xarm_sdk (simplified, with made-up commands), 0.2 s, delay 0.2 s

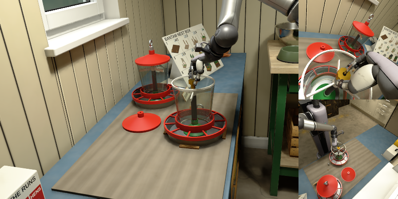R 455 -32 216, 28 21 -94, 60 -80 0, 14, tips 13 19 105, 13 54 105, 6 38 53, -8 37 46. Base. Camera 256 930 569, 33 -86 -39, -94 -32 -10
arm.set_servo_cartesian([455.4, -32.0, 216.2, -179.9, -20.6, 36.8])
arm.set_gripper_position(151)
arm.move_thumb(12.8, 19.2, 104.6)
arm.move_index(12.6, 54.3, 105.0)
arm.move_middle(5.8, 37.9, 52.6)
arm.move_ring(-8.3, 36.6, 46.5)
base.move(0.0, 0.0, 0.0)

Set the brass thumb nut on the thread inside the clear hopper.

arm.set_servo_cartesian([454.1, -33.0, 215.5, -179.8, -20.5, 11.9])
arm.set_gripper_position(0)
arm.move_thumb(13.3, 40.8, 98.0)
arm.move_index(16.5, 34.5, 97.1)
arm.move_ring(-8.3, 36.7, 46.5)
base.move(-0.2, 0.0, 0.0)
